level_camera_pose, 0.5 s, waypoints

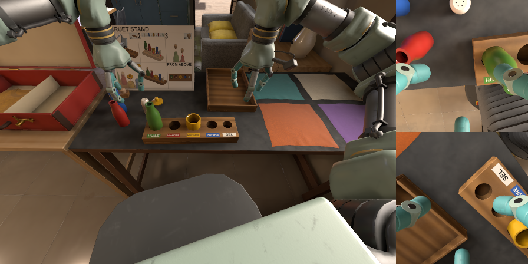R 167 287 423, -1 100 0, -96 0 -28, 74, tips 0 -45 146, 39 22 147, -39 23 146. L -241 287 418, 0 100 0, 91 0 41, 75, tips 0 46 147, 39 -23 147, -39 -23 147. Base. Head -16 50. Camera 475, 0 77 64, 100 0 0
R542572356499600500404500472074t500500500i500500500m500500500 L440572354500600500591500541075t500500500i500500500m500500500 B500500500 E500500

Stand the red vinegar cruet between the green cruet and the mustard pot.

R542572356500600500404500472074 L419575360500600499571501570075t500501500
